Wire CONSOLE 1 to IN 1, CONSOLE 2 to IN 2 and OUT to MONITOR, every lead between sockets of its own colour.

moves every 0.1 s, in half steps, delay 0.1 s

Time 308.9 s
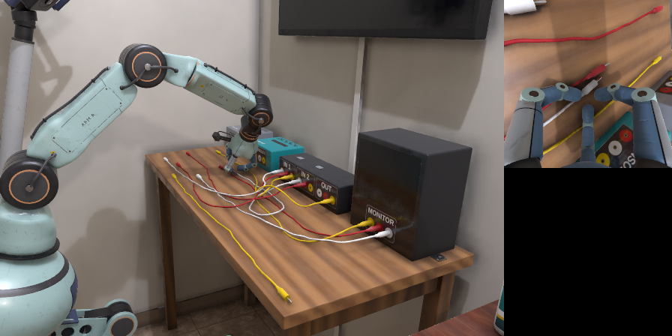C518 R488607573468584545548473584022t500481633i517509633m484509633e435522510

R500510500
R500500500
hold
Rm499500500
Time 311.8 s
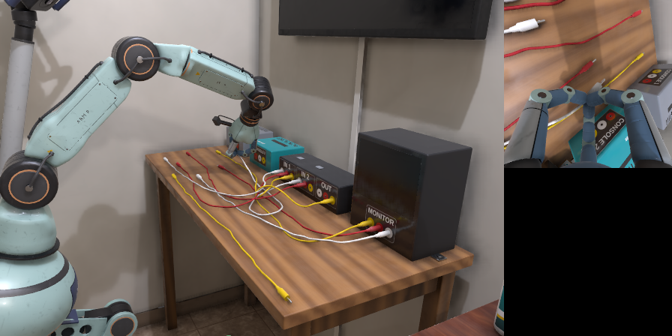C518 R490593571473584547555473579001t500490633i506502630m493506634e431516507

R499492502500558500500i489495492m514490487
R498498504500558500500t500511492i489494491m515489486
R498500504501556498500i488494491
R498500504501556498500t500512491i488494490m516489485
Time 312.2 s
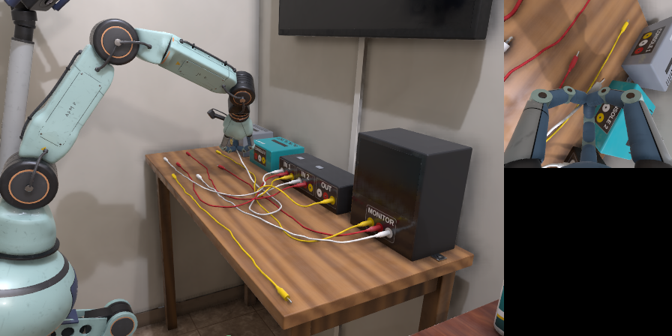C518 R490590572495583555583472549000t500490633i505502630m493506634e420507503

R498500504501556498500i487493490m517488484
R499500502501556498500t500513490i486493489m517488483
R498500504501558498500i486492488m518487482
R498500504500558500500t500514489i485492487
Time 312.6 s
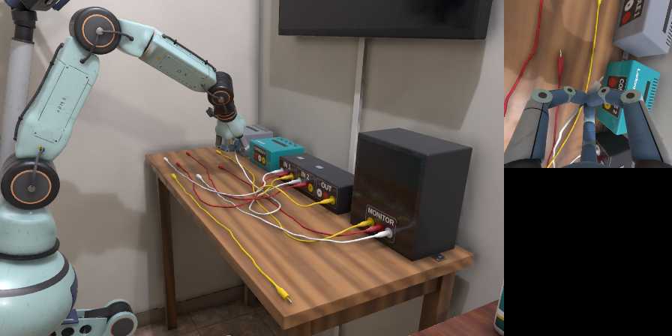C518 R491590572519583553595471510000t500491633i505502630m493506634e411501500

R498500504500558500500i484492487m519487481
R498500504501554498500t500515489i484491486m519486480
R496498503503552499500t500515488m520486479
R498498504503550499500t500514489i485492487m518487481
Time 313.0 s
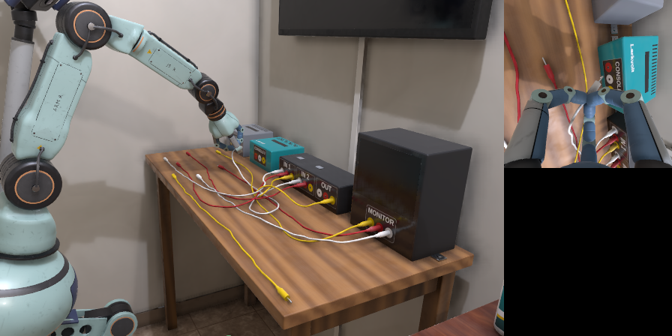C518 R491591572540582541591471471000t500491633i505502630m494506634e406499500

R498502504500552500500
R504508504500550500500
R513518506501546498500
R518530509501534498500
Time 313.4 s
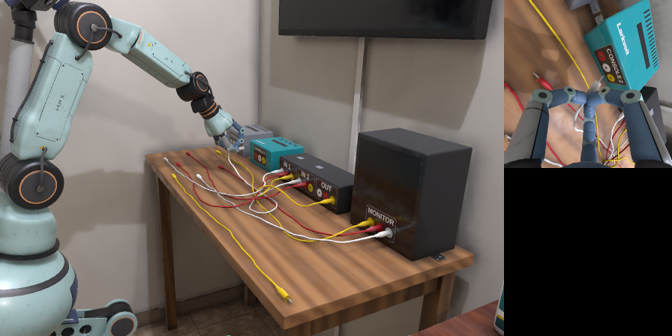C518 R491591573552582524574471439000t500491633i505502630m494506634e406500502

R521540511
R522538509
R519528507500502500500
R514516507
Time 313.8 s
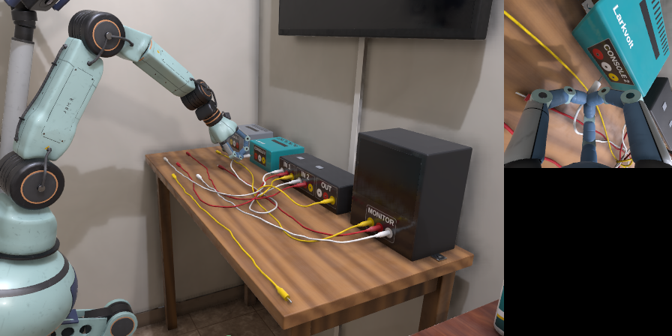C518 R496598575555582516564471429000t500491633i505502630m494506634e411504509

R509508505
hold
hold
hold
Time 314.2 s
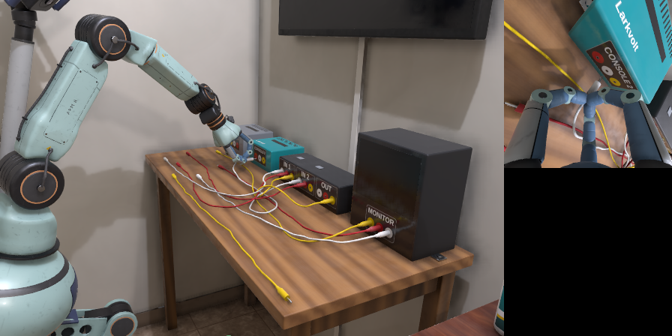C518 R498601576556581516563471428000t500491633i505502630m494506634e413506511

hold
R501500503500502500500
R504500504499506502500
R508500506498510504500
R508500506498512504500
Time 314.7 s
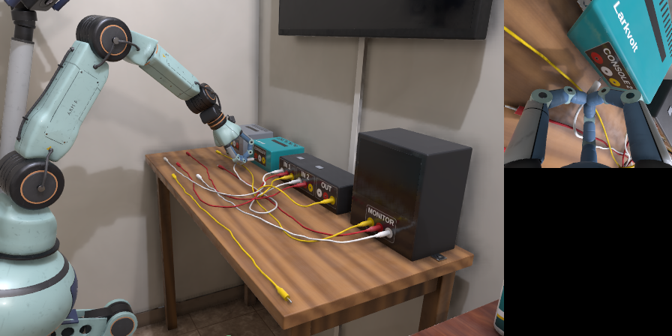C518 R498601576555582514561471427000t500491633i505502630m494506634e413506511

R508500506498510504500
R508500506
R511500505
R509500505
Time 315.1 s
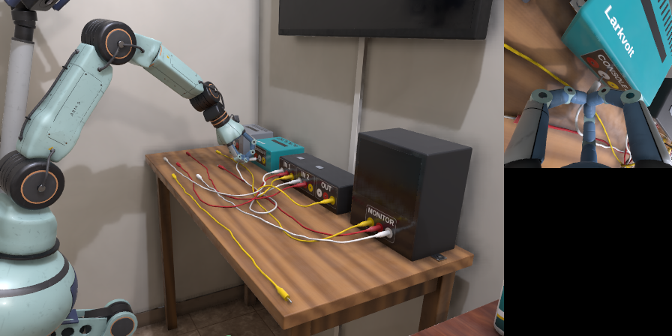C518 R500601577554583510558472424000t500491633i505502630m494506634e415508514

R509500505
R509500505
R500500500t500516488i483491485m520486479
Rt500517486i481490482m522484475
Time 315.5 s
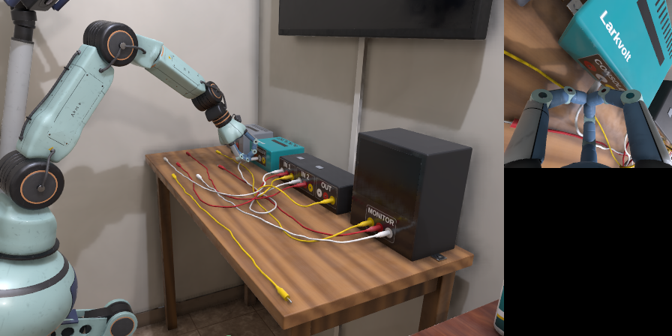C518 R502601578554583510558472424000t500491633i505502630m494506634e416509515

hold
Rt500517486
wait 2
Rt500518485i480489481m523484474
R500500500501502494500t500520482i477487476m525482469
R502500501503502486500t500521482m526482468
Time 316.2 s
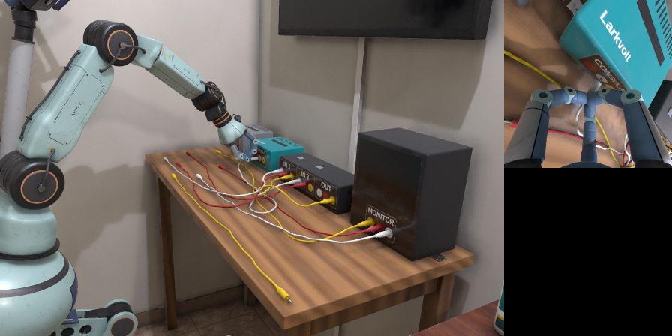C518 R501601578554583510558472424000t500491633i505503630m494507634e416509515

R504500502504500479500t500518485i480489481m523484474
R504500502505498476500t500516488i483490485m520485478
R507500504505498482500i482490484
R510500507502500492500
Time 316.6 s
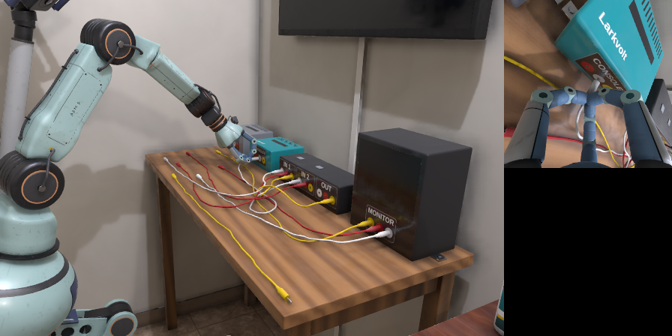C518 R502601578565575512553466423000t500491633i505503631m494507635e414508514

R514500507t500518486i480489481m523484474
R516500508t500519484i479488478m525482471
R521502508t500521482i477487475m526481467
R519502507
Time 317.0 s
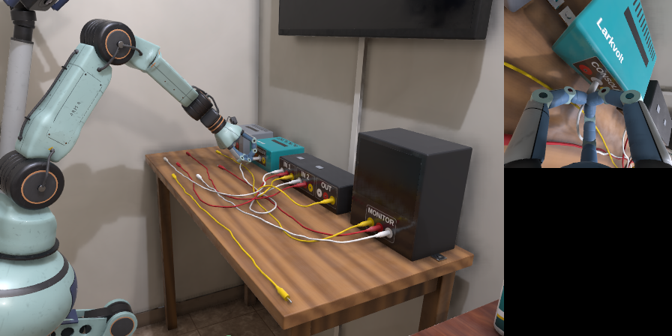C518 R503600579568572513552465422000t500491633i505503631m494507635e415508515

R520502510
R525502513
R502502501
Rm527481467
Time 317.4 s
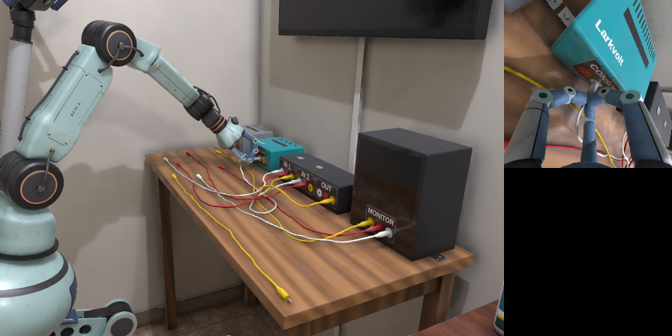C518 R504601579568572512552465422000t500491632i505503630m493507635e415509516

R503502499m527481466
hold
hold
hold
